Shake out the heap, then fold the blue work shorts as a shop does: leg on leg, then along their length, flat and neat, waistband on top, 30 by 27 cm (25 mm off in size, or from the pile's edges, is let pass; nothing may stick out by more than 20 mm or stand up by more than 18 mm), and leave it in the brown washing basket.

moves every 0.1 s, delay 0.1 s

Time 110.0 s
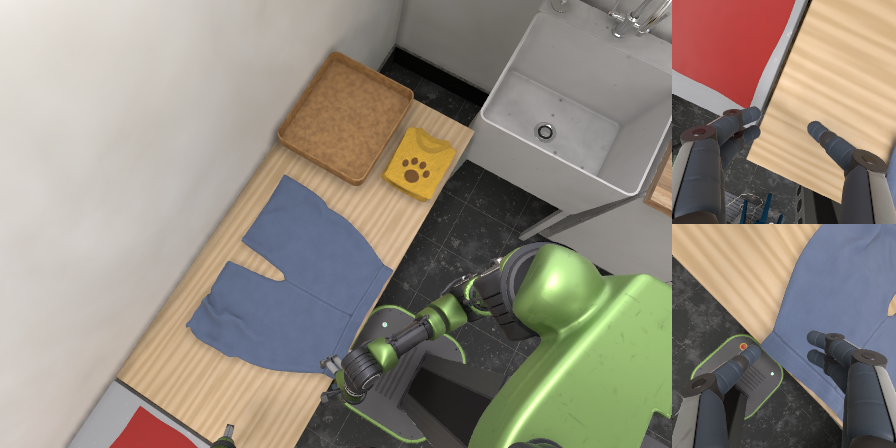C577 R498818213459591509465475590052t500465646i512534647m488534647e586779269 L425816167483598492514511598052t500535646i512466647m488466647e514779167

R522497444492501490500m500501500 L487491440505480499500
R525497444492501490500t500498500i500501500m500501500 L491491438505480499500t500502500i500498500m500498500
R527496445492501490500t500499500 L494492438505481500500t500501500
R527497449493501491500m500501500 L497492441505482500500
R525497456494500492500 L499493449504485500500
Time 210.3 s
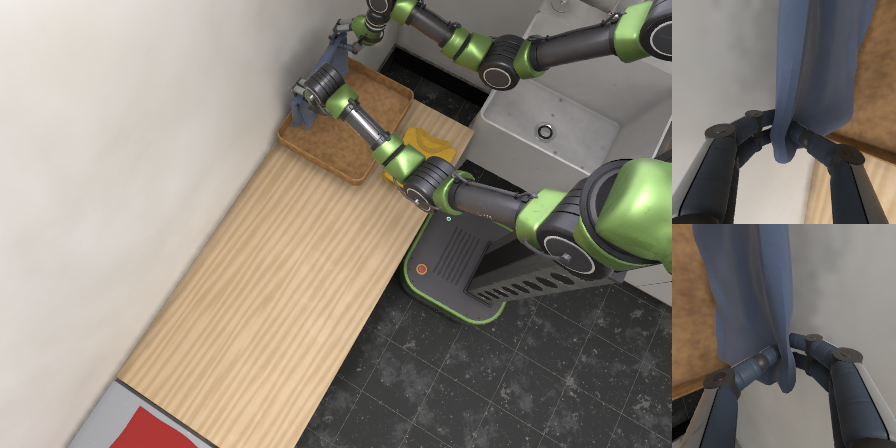C577 R498780455428568517440428535004t500490643i512511645m488511644e604738410 L473779412449568553560572465004t500509642i512489645m488488645e554735329

hold
hold
hold
hold
hold
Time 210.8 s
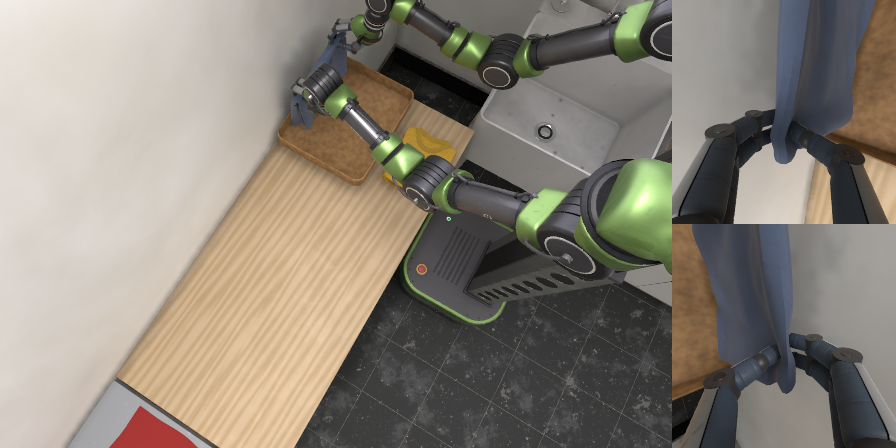C577 R498780455428568517440428535004t500490643i512511645m488511644e603738410 L473780412449568553560572465004t500509642i512489645m488488645e554735329

hold
hold
hold
hold
hold
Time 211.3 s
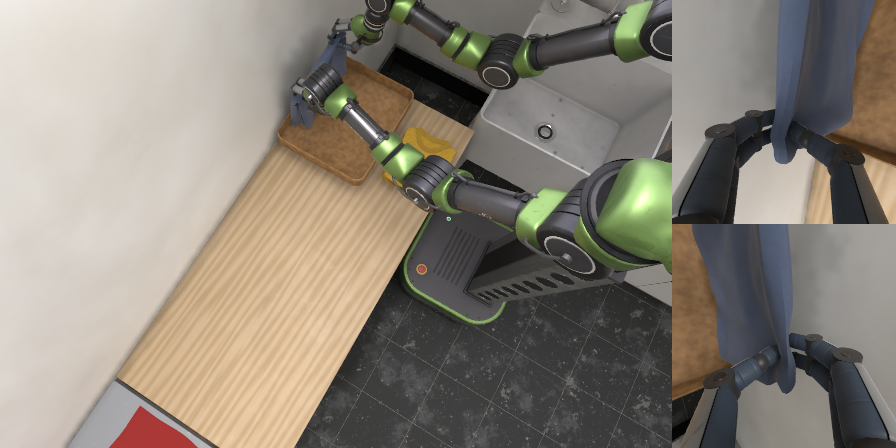C577 R498780455428568517440428535004t500490643i512511645m488511644e603738410 L473780412449568553560572465004t500509642i512489645m488488645e554735329

L500499499
R498500501 L498499501
R496501502 L495500502
R495503503500500499500 L494503502
R496507502 L496507501500501499500
